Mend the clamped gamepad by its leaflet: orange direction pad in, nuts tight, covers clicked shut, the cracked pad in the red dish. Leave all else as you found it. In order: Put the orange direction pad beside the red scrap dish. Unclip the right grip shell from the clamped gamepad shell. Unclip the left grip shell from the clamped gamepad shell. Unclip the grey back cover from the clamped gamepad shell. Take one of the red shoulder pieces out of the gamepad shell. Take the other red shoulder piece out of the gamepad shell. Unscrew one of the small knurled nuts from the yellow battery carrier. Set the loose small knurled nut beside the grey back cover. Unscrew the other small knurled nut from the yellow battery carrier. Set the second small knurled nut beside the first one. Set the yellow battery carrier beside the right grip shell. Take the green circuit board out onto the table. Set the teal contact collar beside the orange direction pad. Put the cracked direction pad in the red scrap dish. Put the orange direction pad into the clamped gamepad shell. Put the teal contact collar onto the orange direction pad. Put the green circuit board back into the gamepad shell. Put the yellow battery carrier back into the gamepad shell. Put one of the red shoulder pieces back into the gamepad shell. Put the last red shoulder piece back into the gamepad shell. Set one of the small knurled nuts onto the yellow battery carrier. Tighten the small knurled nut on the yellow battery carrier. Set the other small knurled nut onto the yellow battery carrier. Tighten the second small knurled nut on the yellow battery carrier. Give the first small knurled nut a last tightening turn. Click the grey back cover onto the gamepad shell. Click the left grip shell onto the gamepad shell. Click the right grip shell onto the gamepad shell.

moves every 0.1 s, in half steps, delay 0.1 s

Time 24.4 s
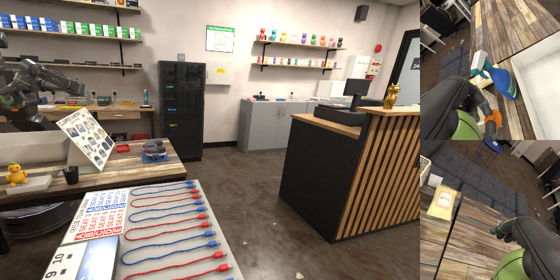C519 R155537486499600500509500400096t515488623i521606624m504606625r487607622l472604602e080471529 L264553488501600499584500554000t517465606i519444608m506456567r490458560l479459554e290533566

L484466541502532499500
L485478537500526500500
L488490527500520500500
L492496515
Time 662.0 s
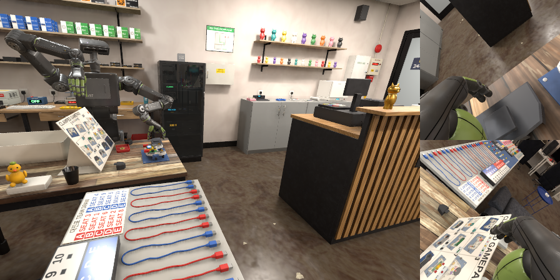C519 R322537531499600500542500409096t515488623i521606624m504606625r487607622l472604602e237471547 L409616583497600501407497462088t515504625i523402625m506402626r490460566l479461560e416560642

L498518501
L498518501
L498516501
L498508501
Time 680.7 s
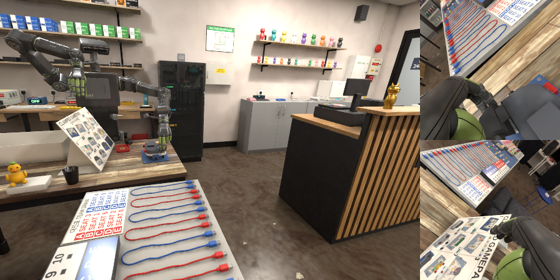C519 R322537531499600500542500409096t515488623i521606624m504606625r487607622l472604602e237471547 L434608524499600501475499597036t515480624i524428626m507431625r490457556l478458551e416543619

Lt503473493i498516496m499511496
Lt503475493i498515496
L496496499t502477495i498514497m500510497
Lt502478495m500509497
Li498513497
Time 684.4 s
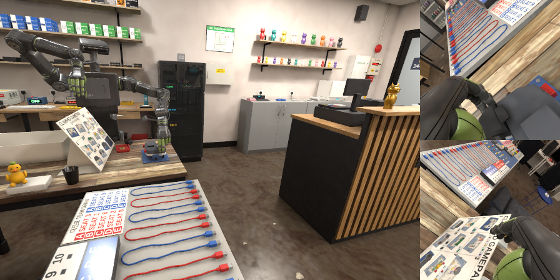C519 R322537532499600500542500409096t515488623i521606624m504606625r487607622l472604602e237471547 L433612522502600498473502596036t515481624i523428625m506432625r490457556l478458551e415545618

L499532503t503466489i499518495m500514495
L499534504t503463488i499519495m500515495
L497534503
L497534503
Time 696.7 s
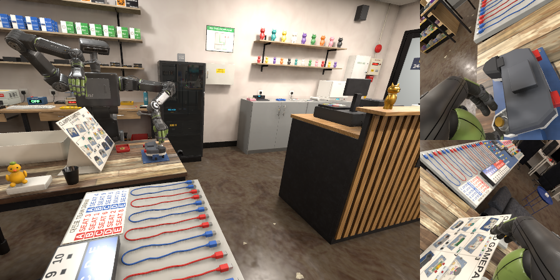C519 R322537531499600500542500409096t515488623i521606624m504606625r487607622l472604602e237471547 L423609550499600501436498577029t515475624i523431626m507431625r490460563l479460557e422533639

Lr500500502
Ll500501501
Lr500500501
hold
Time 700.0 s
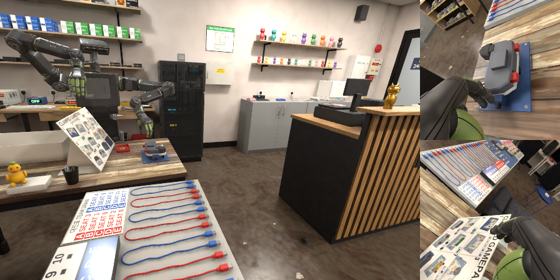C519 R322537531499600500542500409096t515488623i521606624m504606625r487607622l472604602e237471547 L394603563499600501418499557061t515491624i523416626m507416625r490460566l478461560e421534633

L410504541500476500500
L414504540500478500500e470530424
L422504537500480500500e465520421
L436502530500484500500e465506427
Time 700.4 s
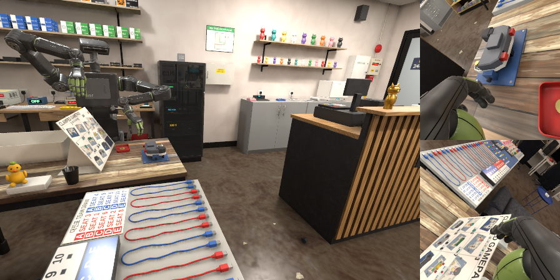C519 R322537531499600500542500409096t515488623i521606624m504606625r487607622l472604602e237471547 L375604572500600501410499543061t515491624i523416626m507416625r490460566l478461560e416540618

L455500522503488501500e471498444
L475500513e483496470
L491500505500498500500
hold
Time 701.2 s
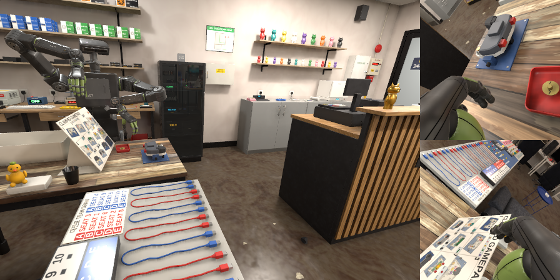C519 R322537531499600500542500409096t515488623i521606624m504606625r487607622l472604602e237471547 L368605576499600501406499535061t515491624i523416626m507416625r490460566l478461560e413539610

L614488499500506506500e539460628
L608486512499508504500
L602482527499510504500
L598482534500508506500
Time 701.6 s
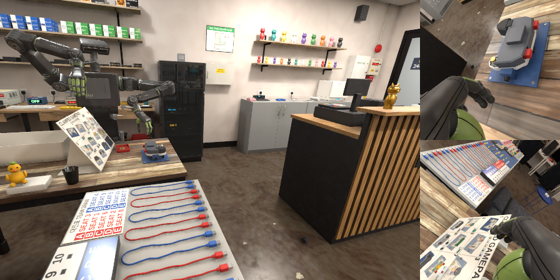C519 R322537531499600500542500409096t515488623i521606624m504606625r487607622l472604602e237471547 L392602576494600502408494539061t515491624i523416626m507416625r490460566l478461560e422531638

L601482536500508506500
L601484536499508504500
L599480536499508504500
L593468543500510506500
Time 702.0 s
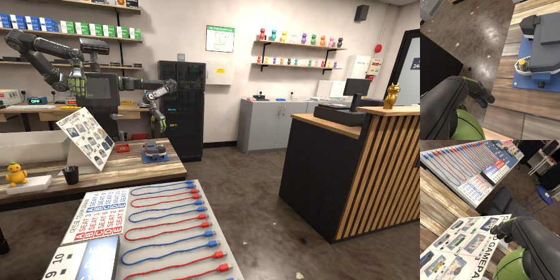C519 R322537531499600500542500409096t515488623i521606624m504606625r487607622l472604602e237471547 L414599584489599502411490545061t515491624i523416626m507416625r490460566l478461560e420530665

L585456551500510506500
L582450557500510506500
L582450557500510506500e470512555
L580450555500510506500
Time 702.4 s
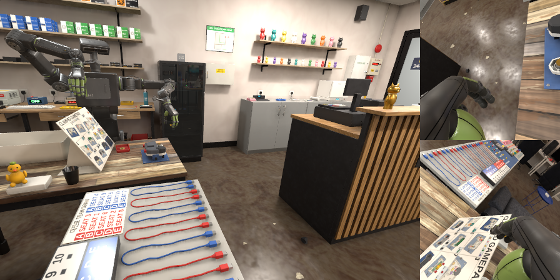C519 R322537531499600500542500409096t515488623i521606624m504606625r487607622l472604602e237471547 L434591595484599502415485551061t515491624i523416626m507416625r490460566l478461560e414530682

L580452555500510506500
L582450557501510508500
L582450555501510508500
L582450555502510506500
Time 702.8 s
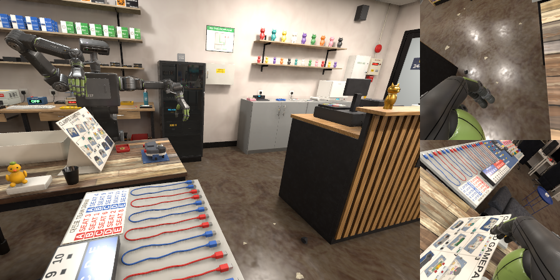C519 R322537531499600500542500409096t515488623i521606624m504606625r487607622l472604602e237471547 L452581607478598502420481557061t515491624i523416626m507416625r490460566l478461560e410531689

L574454551502508506500
L544470531501506504500
hold
L498496501
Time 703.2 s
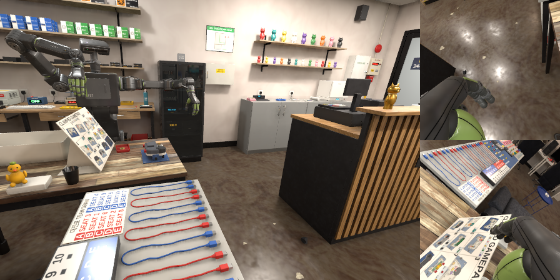C519 R322537531499600500542500409096t515488623i521606624m504606625r487607622l472604602e236471547 L466572617473596503425477562061t515491624i523416626m507416625r490460566l478461560e412531686

hold
hold
L499502503502502499500
L497510505505506496500
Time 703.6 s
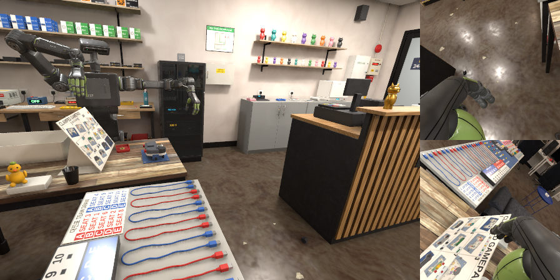C519 R322537531499600500542500409096t515488623i521606624m504606625r487607622l472604602e236471547 L466572617474596504425477562061t515491624i523416626m507416625r490460566l478461560e412531686

L496522506513514494500
L495536510520522491500
L494548515526528489500
L492558520532536487500
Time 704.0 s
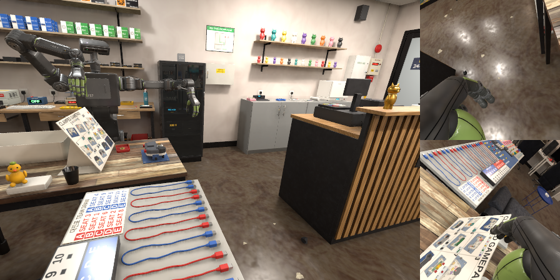C519 R322537531499600500542500409096t515488623i521606624m504606625r487607622l472604602e236471547 L466577619479597515431474567061t515491624i523416626m507416625r490460566l478461560e412530686

L489566525538546487500
L488576532542556488500
L484582539545562491500
L480586547549570494500
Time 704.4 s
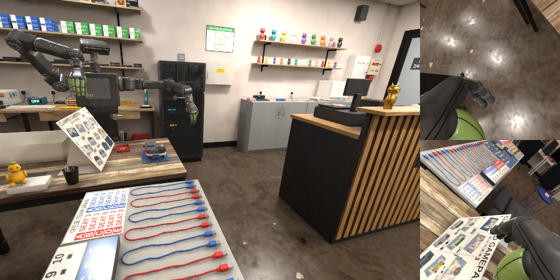C519 R322537531499600500542500409096t515488623i521606624m504606625r487607622l472604602e236471547 L466592625498589545453459578061t515491624i523416626m507416625r490460566l478461560e413530683

L477588552552576497500
L473590558554582503500
L468592562556588509500
L460592564555592513500
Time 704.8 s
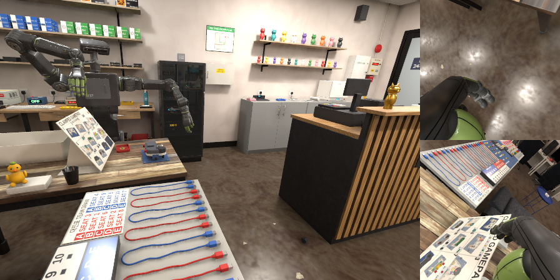C519 R322537531499600500542500409096t515488623i521606624m504606625r487607622l472604602e236471547 L462610637532566568496430571061t515491624i523416626m507416625r490460566l478461560e415530680

L453588567553596520500
L446586571552596529500
L438584572549594534500
L428580573545592540500
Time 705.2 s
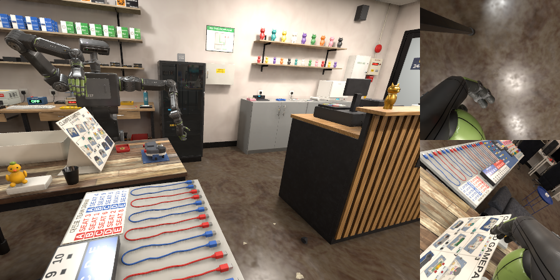C519 R322537531499600500542500409096t515488623i521606624m504606625r487607622l472604602e236471547 L455630651569548554544413522061t515491624i523416626m507416625r490460566l478461560e416532676

L418574574542590543500
L412566576539586546500
Re503498501 L407556576535578547500e498522501
L405548576531572549500e496520506
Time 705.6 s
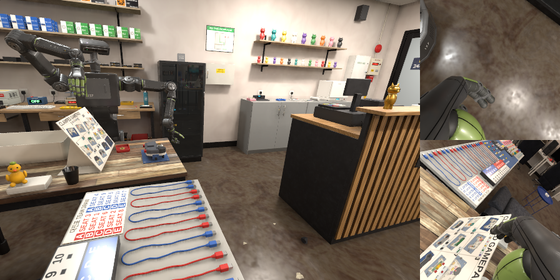C519 R322537531499600500542500409096t515488623i521606624m504606625r487607622l472604602e237471547 L438647666577560519562434458061t515491624i523416626m507416625r490460566l478461560e417536674

L395544582528572552500e494524506
L401532576522562547500
L414520565519550542500
L422512558515542537500
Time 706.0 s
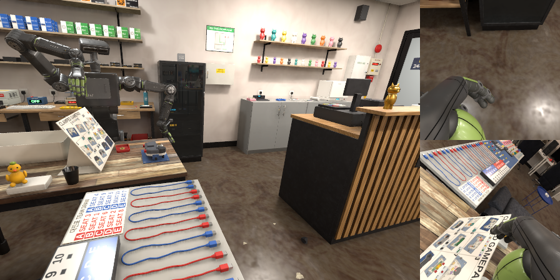C519 R322537532499600500542500409096t515488623i521606624m504606625r487607622l472604602e237471547 L417657681556583498548466419061t515491624i523416626m507416625r490460566l478461560e416540675

L434506550513534532500
L446502539509526527500
L460500526506518519500
L478498516503510509500
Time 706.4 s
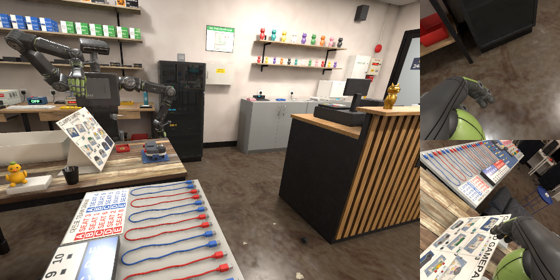C519 R322537532499600500542500409096t515488623i521606624m504606625r487607622l472604602e237471547 L402660692533594494530484406061t515491624i523416626m507416625r490460566l478461560e416543675

L491498505
L498498501
hold
L500498500500500500500
hold
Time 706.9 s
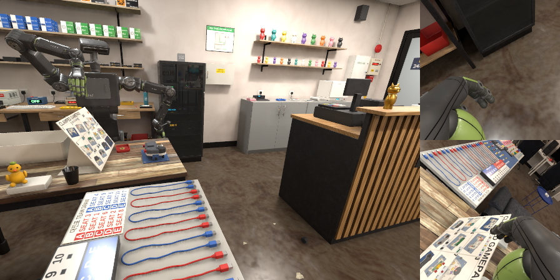C519 R322537532499600500542500409096t515488623i521606624m504606625r487607622l472604602e237471547 L399660694528596494526486404061t515491624i523416626m507416625r490460566l478461560e416543675

B495504500
B485513500
B473523500
B464530500
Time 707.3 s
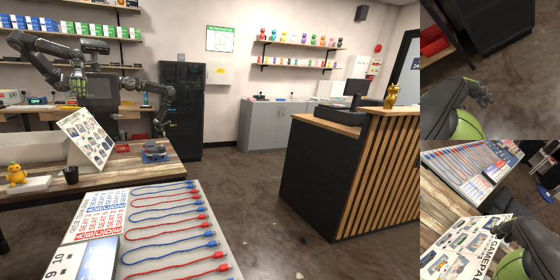C519 R323538535500600501542501409096t515488623i521606624m504606625r487607622l472604602e238471550 L400659698529596495526487404061t515491624i523416626m507416625r490460566l478461560e416543679

B457535500
B454538500
B455537500
B460533501
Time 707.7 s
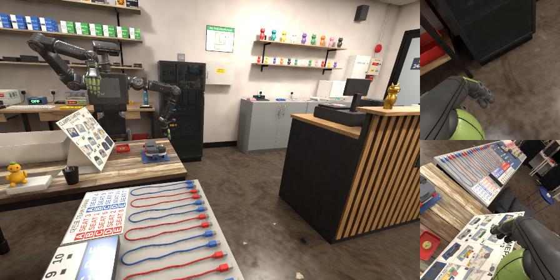C519 R330537561499600500542500409096t515488623i521606624m504606625r487607622l472604602e244471572 L407660723528596494526486404061t515491624i523416626m507416625r490460566l478461560e422543701

B468527501
B477520500
B488510499
L498496494 B497504500
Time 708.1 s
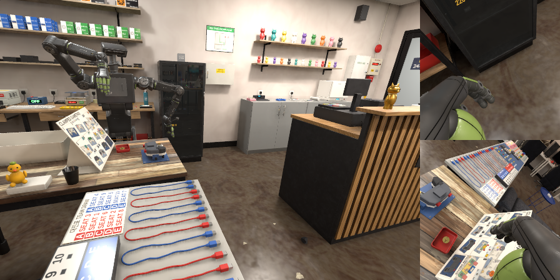C519 R335537577499600500542500409096t515488623i521606624m504606625r487607622l472604602e249471590 L411660739528596494526486405061t515491624i523416626m507416625r490460566l478461560e428543719

B501505500
B501510500
B500517500
B500523500
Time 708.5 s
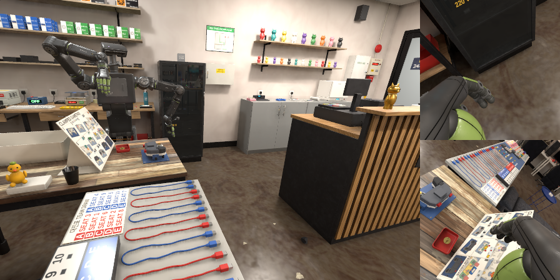C519 R336537576500600501542501409096t515488623i521606624m504606625r487607622l472604602e251471592 L414660739529596494526487404061t515491624i523416626m507416625r490460566l478461560e430543721

B500529500
B500534500
B500538500
B500542500
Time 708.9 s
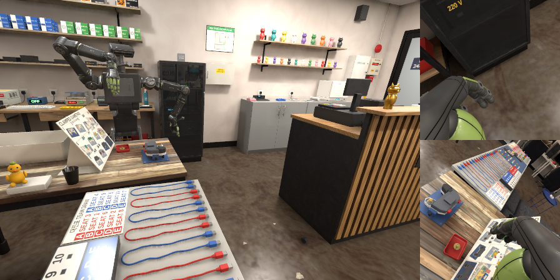C519 R349537583499600500542500409096t515488623i521606624m504606625r487607622l472604602e262471597 L426660745528596494526486404061t515491624i523416626m507416625r490460566l478461560e441543726

B500546500
B500550499
B500553499
B500556500
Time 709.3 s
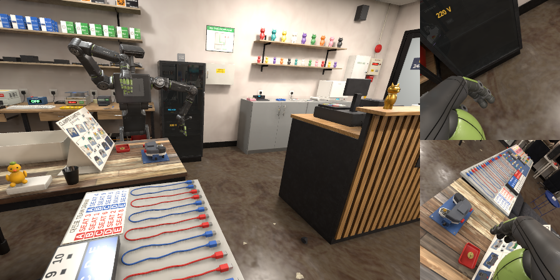C519 R368537591499600500542500409096t515488623i521606624m504606625r487607622l472604602e280471605 L445660753528596494526486404061t515491624i523416626m507416625r490460566l478461560e459543734

B500558500
B500560500
B500562500
B500563500
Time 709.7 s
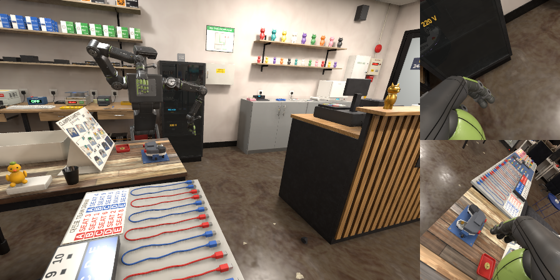C519 R391537602499600500542500409096t515488623i521606624m504606625r487607622l472604602e303471616 L468660764528596494526486404061t515491624i523416626m507416625r490460566l478461560e482543744

B500563499
B500562499
B500561500
B500560500
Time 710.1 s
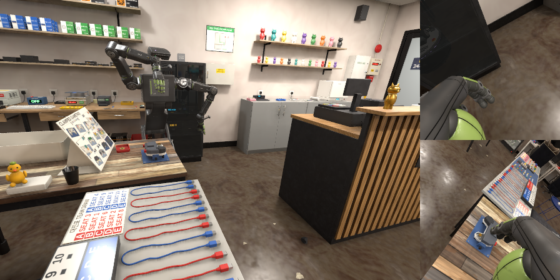C519 R416537613499600500541500409096t515488623i521606624m504606625r487607622l472604602e328471627 L493660775528596494526486404061t515491624i523416626m507416625r490460566l478461560e507543755

B500559500
B500557500
B500554500
B500550499
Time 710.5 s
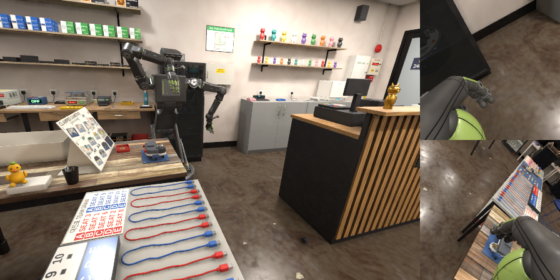C519 R439537623499600500541500409096t515488623i521606624m504606625r487607622l472604602e351471637 L516660785528596494526486404061t515491624i523416626m507416625r490460566l478461560e530543766

B500547499
B500543500
B500538500
B500533500
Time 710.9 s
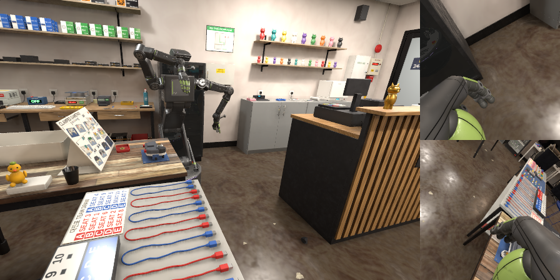C519 R457537631499600500541500409096t515488623i521606624m504606625r487607622l472604602e370471646 L535660793528596494526486404061t515491624i523416626m507416625r490460566l478461560e549543774

B500529500
B500524500
B500518500
B500513500
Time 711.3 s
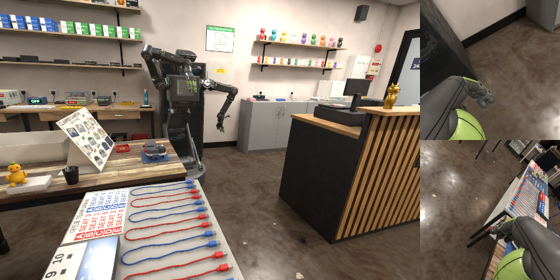C519 R468537636499600500541500409096t515488623i521606624m504606625r487607622l472604602e381471651 L545660798528596494526486404061t515491624i523416626m507416625r490460566l478461560e561543779

B500507500
B502503500
B509506500
B519513500
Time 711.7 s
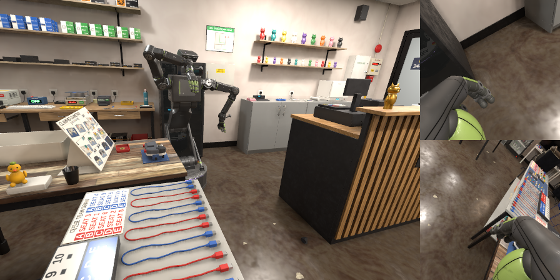C519 R470537637500600500541500409096t515488623i521606624m504606625r487607622l472604602e385471652 L548660799528596494526486404061t515491624i523416626m507416625r490460566l478461560e565543780

B530521500
B539527500
B546532500
B550535500
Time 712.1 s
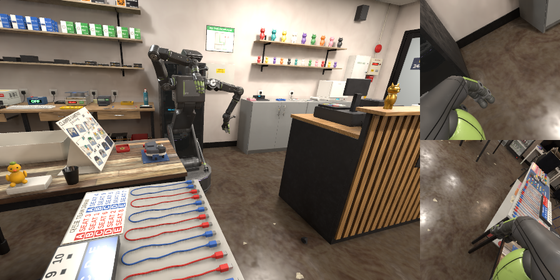C519 R485537628500600500541500409096t515488623i521606624m504606625r487607622l472604602e398471645 L562660790528596494526486404061t515491624i523416626m507416625r490460566l478461560e577543773

B552536500
B551535500
B547532500
B542529500
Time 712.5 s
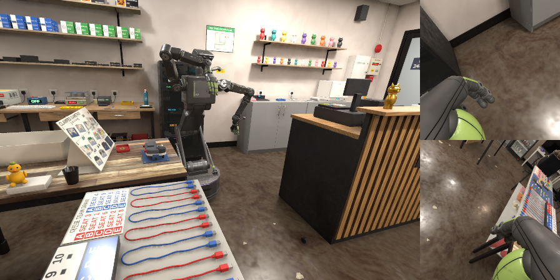C519 R509537614499600500541500409096t515488623i521606624m504606625r487607622l472604602e420471631 L586660776528596494526486404061t515491624i523416626m507416625r490460566l478461560e600543759

B535524500
B526518500
B516511500
hold
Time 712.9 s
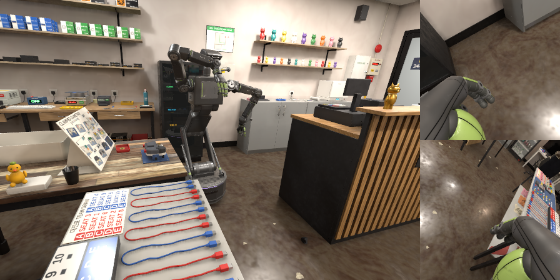C519 R523537605499600500541501409096t515488623i521606624m504606625r487607622l472604602e436471621 L601660767528596494526487404061t515491624i523416626m507416625r490460566l478461560e616543749

hold
hold
hold
hold
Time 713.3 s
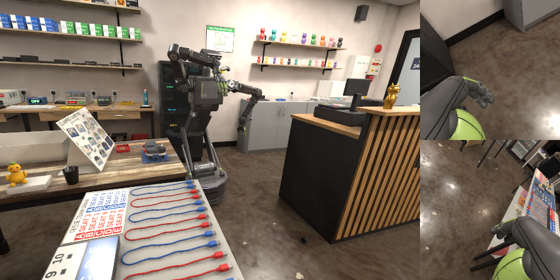C519 R522536605500600500541500409096t515488623i521606624m504606625r487607622l472604602e437471620 L600660767529596494526486404061t515491624i523416626m507416625r490460566l478461560e617543748

hold
hold
hold
hold
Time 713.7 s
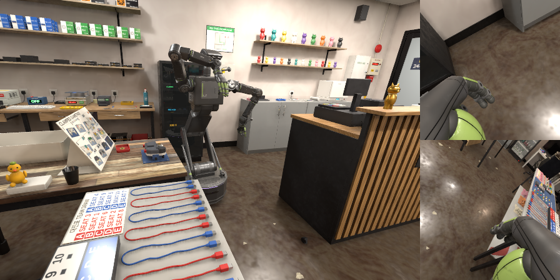C519 R524537605499600500541500409096t515488623i521606624m504606625r487607622l472604602e438471620 L601660767528596494526486404061t515491624i523416626m507416625r490460566l478461560e617543748

hold
B501500500
B508501500
B519502500
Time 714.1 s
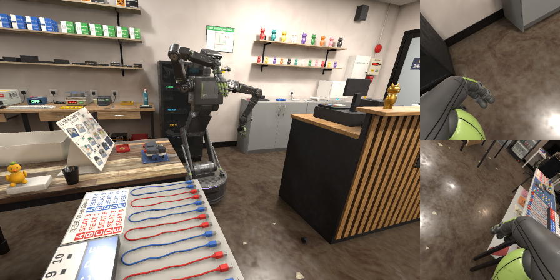C519 R523537605499600500541500409096t515488623i521606624m504606625r487607622l472604602e438471620 L601660766528596494526486404061t515491624i523416626m507416625r490460566l478461560e617543748

B532503500
B543504500
B551505500
B556506500
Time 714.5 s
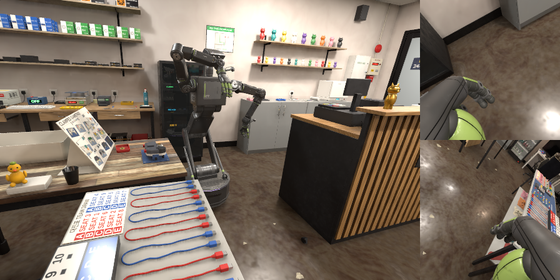C519 R531537592499600500541500409096t515488623i521606624m504606625r487607622l472604602e445471609 L608660753528596494526486404061t515491624i523416626m507416625r490460566l478461560e624543737

B559506500
B560506500
B558506500
B553506500
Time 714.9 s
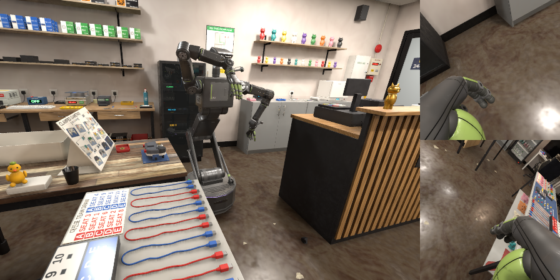C519 R544537569499600500541500409096t515488623i521606624m504606625r487607622l472604602e457471587 L621660731528596494526486404061t515491624i523416626m507416625r490460566l478461560e636543715

B545505500
B536503500
B526502500
B514501500
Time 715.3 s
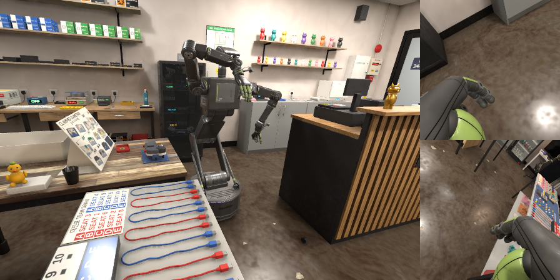C519 R554537552499600500541501409096t515488623i521606624m504606625r487607622l472604602e467471570 L631660714528596494526487404061t515491624i523416626m507416625r490460566l478461560e646543698

B505501500
B504500500
B510500500
B517499500
